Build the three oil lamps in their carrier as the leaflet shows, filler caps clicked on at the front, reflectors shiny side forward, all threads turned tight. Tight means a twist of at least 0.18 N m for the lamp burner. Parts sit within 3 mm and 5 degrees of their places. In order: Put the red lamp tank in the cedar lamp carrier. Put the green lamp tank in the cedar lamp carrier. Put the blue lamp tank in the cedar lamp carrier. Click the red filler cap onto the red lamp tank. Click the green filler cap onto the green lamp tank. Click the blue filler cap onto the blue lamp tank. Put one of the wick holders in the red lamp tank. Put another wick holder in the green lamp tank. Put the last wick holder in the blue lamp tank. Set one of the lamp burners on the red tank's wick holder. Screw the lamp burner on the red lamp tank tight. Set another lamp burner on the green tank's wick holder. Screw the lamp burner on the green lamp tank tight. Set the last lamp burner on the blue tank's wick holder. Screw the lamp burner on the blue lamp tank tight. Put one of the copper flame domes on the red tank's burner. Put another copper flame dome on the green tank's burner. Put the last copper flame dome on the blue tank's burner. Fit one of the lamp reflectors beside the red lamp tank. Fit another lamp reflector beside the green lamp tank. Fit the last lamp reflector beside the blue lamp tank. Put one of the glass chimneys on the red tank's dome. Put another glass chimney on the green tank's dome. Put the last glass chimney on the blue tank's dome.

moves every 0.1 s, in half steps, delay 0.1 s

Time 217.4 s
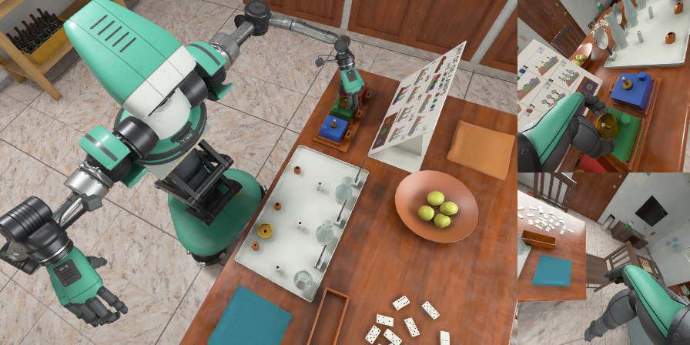C562 R404663274500600500552500415096t515488623i521606624m504606625r487607622l472604602e337679299 L562749458500600500471500596047t515485624i524423625m506423625r490457556l478459551e481688510

L499500498499594503500
L499500498501570502500
L499500498500540500500
hold
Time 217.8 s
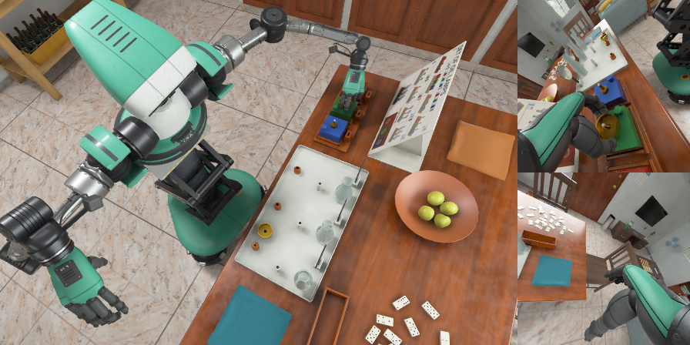C562 R404663274500600500552500415096t515488623i521606624m504606625r487607622l472604602e337679299 L562749458500600499538501593047t516486624i524423625m506424625r490457556l478459551e496688497

L497500499503504501500
hold
hold
Lm500505499
